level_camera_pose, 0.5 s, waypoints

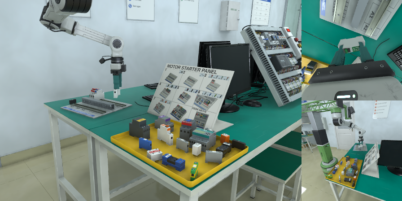R -179 264 1276, 0 100 0, 11 0 99, 44. Base. Camera 418, 0 26 96, 100 0 0
R455566569500600500511500599044 B500500500

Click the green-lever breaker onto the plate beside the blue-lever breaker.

R426575612500600500554500584034
